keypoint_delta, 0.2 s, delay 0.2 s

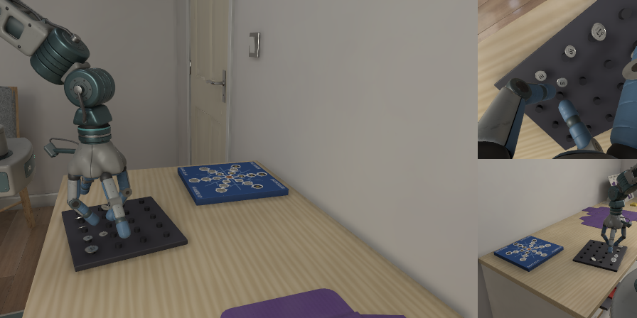R -272 341 685, 1 100 0, 79 0 61, 13, tips 0 -16 158, 124 0 138, 0 16 157, -124 0 138. Base. Camera 403, 1 29 96, 100 -3 0

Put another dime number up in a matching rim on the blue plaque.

R497525509501500503494501497t500500500i500500499m500500500r500500500 B500500500
